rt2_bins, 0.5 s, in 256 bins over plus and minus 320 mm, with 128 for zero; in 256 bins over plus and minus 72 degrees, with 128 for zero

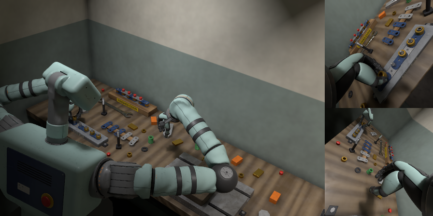R 472 -185 126, 0 0 -100, 58 81 0, 26, tips 13 20 104, 17 59 105, 4 58 105. L 447 256 57, -16 6 -98, -92 36 17, 14, tips 12 -25 105, 18 -52 105, 3 -52 105. Base. Camera -498 -643 942, 75 37 -55, 46 -89 4

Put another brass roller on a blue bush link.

0 128 128 128 128 128 128 173 128 128 128 128 128 128 128 128 128 129 128 127 128 128 128 254 128 128 128 128 128 128 128 128 128 128 128 128
